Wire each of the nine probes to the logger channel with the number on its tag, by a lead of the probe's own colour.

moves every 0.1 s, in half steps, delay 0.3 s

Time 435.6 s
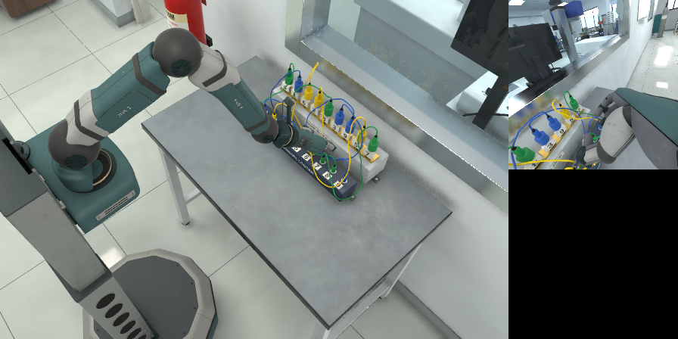C556 R546773462533566568581518444025t517519607i516574608m507544574e460661428

R426516518493490517500
R457512512495492512500
hold
R497500504
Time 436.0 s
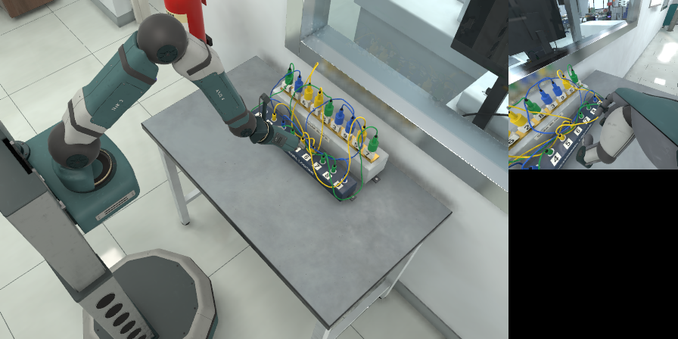C556 R524778465516574565582526450025t517519607i516574608m507544574e454654431

hold
R500498504499498498500t501505500i501495500
R505496511496492495500
R509494518490484494500t500504500i500495500
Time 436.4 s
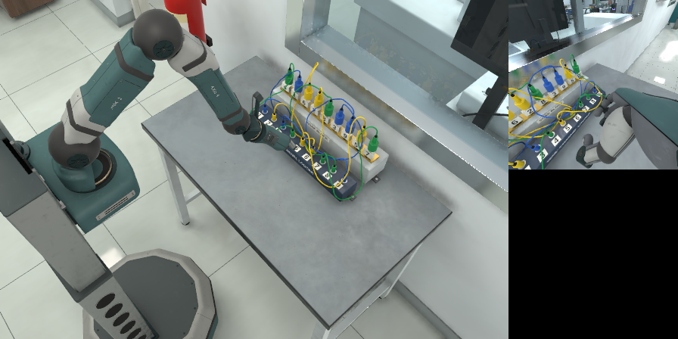C556 R518780466510576564582529452025t517519607i516574608m507544574e452653432

R511490528487476491500t500503500
R511488532483470488500i500499500
R512488534480468487500t500499499i501498499
R513488536480468487500t500503498i501494497m500500498
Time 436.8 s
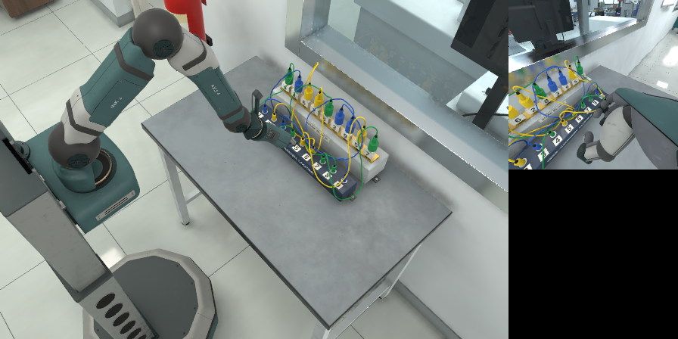C556 R519779468509578562586526456018t517523607i517569608m507544574e452653433

R514486538482468486500t500500499i500498499m499500500
R513486536482470486500t500504499i500496499m500500498
R511488537482470486500t500499501i499503502m500500501
R511488537482470486500
